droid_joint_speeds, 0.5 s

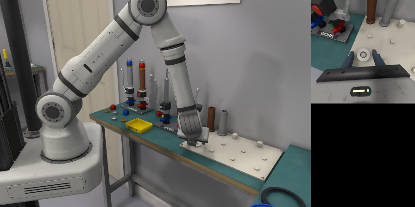R joints 10 39 126 -85 -43 21, 547 64 27, 36 62 -69, 86 -51 -1, 55. Torso joints 419. Camera 223 -719 499, 18 92 -35, 98 -20 0

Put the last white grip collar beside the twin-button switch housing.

[-0.02, 0.04, -0.02, 0.04, 0.00, -0.04, 0.50, 0.000]
